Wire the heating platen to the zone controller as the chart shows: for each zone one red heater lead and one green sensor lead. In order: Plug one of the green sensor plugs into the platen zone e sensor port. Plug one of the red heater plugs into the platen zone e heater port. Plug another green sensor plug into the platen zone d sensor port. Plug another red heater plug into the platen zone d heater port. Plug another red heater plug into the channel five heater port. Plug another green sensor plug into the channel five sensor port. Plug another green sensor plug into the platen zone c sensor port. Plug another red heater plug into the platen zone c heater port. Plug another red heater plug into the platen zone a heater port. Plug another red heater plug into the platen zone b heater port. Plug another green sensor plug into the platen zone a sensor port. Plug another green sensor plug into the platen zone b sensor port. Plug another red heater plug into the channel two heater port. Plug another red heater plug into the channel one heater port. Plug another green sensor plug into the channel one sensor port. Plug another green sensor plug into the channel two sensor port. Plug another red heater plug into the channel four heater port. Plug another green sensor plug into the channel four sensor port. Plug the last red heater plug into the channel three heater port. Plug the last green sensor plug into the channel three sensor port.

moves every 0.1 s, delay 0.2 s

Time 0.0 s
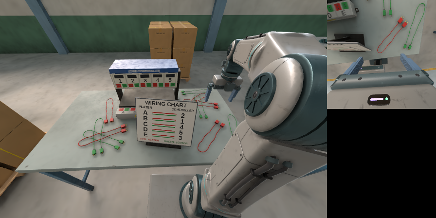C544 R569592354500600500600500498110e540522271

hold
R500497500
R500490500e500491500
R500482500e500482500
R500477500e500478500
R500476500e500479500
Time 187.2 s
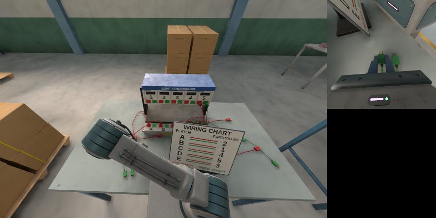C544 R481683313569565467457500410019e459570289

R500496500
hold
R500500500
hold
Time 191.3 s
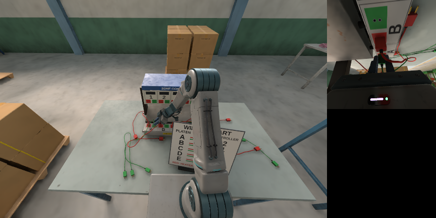C545 R483669379436577502496500400019e532551330

R498504499
R499505499
R500505500
R500505500
R500505500
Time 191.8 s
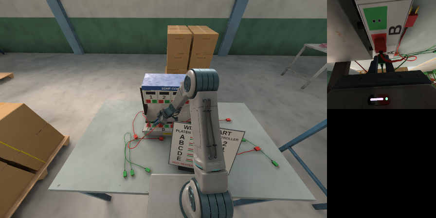C545 R483671379437577502496500400019e532552331

R500505500
R500507500
R500508500
R500509500
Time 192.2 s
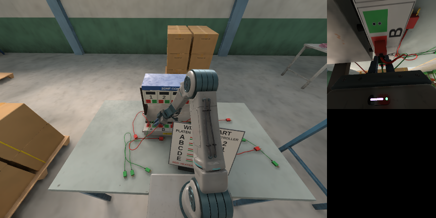C544 R483673379436577502496500400019e532553332

R500510500
R500511500
R500512500
R500510500
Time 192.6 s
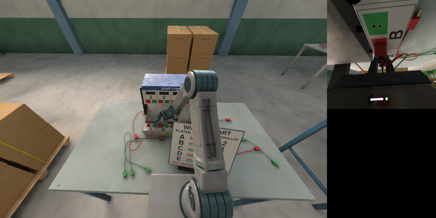C544 R483674379436577503496500400019e532555333

R499512500
R499514500
R499501501
hold
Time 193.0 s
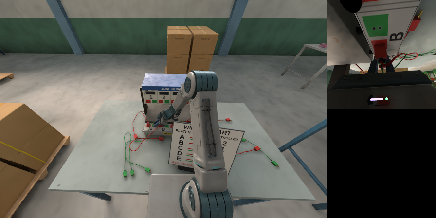C544 R483674379435576503496500400019e533555334

R499501500500500500500
hold
hold
hold
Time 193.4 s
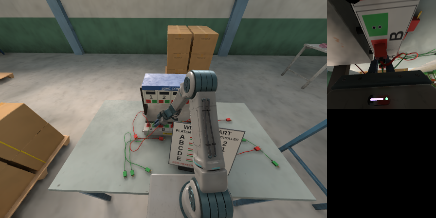C544 R483674379436577503496500400019e532554333

R500504500500500500500
R500506500
R500503500
R500500500
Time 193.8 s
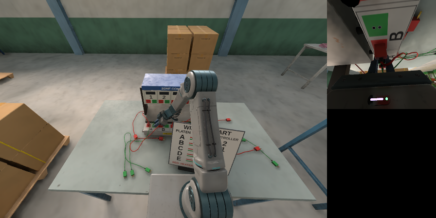C544 R483674379436577503496500400019e532554333

R500499500
hold
hold
R500499500500499500510
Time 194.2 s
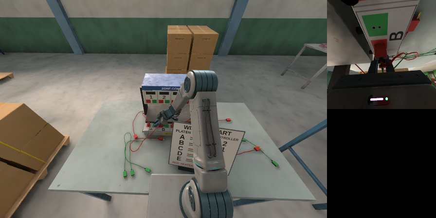C545 R483674379437577503496500400019e532554332

hold
hold
R500500500
R501498500
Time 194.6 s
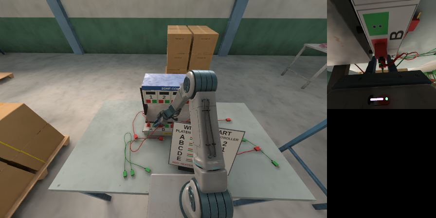C544 R483674379437578502497500400028e532554332

R503493499
R508485499
R513475500
R512469498501497501500
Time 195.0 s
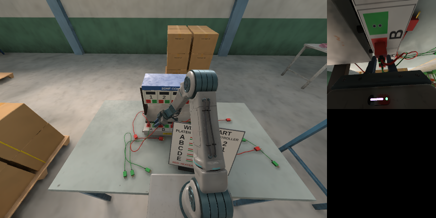C545 R484672378437578502496500400029e532552330

R506468493503492503500
R496472488507485506500
R484477482511476509500
R478482479514470511503
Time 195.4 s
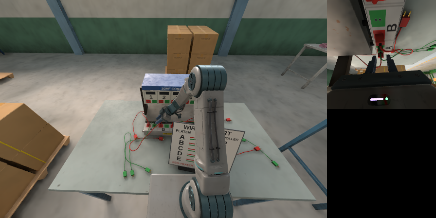C544 R487659377434576500505504400029e535545323

R476486477515468512500
R477489476516469513500
R479491475516470514500
R481493474516470514503
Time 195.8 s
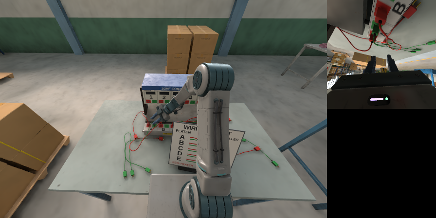C545 R478651367427566484544528415032e537545324

R482495474516470514500
R482497474516470515500
R483498474517471516500
R485500474516471516500
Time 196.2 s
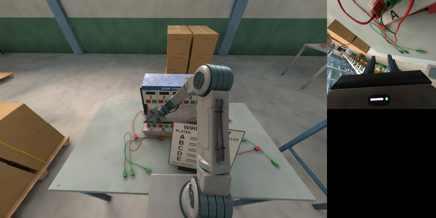C544 R469649356425557465566557452035e538548327

R487502474516471517500
R487503474516472517500
R488503474515472517500
R489504474515472518500
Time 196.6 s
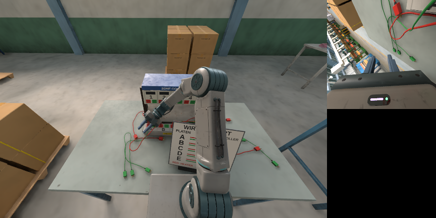C545 R463649345432550446560580498035e538553332

R490506474514472519500
R491506474514471519500
R492507475513471519500
R493508476512472519500
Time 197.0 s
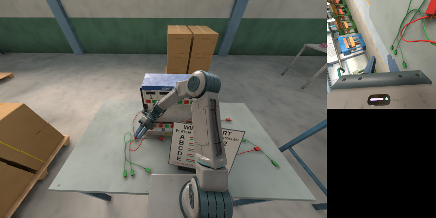C545 R458651333445547430528588537035e535559337

R494509477512472520500
R494509478511472520500e483511506
R494509478510471520500e482512506
R495510478509471520500
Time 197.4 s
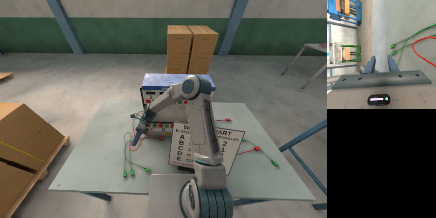C545 R455655323464548420481580556035e529565341

R496511480509471520500
R497512481508471520500
R496513481506470521500
R497515483505470521500
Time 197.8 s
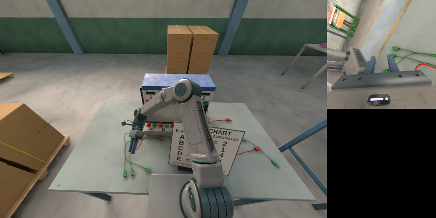C545 R452659314486552416435560547035e522571343

R498516485505470520500
R498516485504470520500
R498517486502470520500
R498517488501471518500
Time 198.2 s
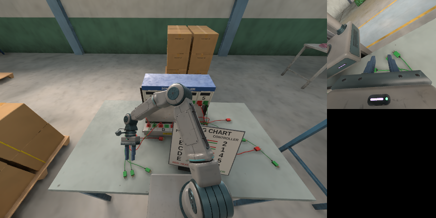C545 R451666307508557419406531513035e514579345

R499516490501474516500
R499513493500480513500
R499509496500486508500
R499505497500492505500
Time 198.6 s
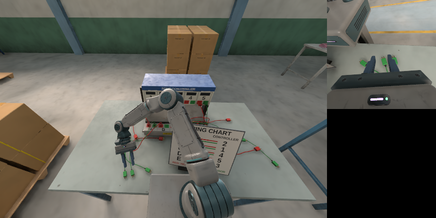C544 R451673302525563426404506472035e507586346

hold
R501500500
R501500501500500500500
hold
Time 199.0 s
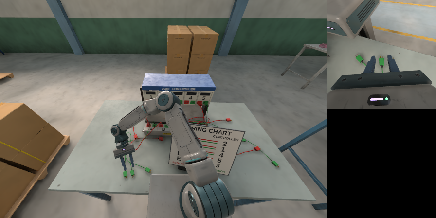C544 R450675301528564429407499463035e505587346

hold
R501504499
R502510498
R503517496500499500500
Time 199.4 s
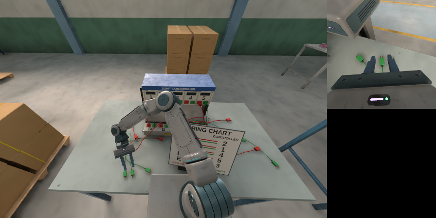C544 R450676301528564429407499462035e505587346

R503520496
R503518496500499500500
R502514497
R501511498
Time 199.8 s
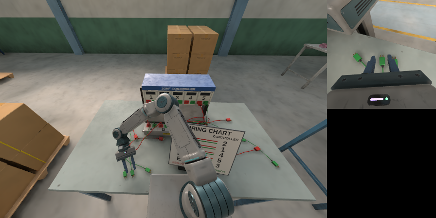C545 R452683299529564429408500461035e504592347

R501510499
R501510500
R500509500
R500507500
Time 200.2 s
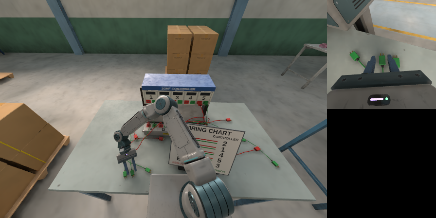C544 R452688299530564429408499461035e503595347

R500504500
hold
hold
R500500500500499500465
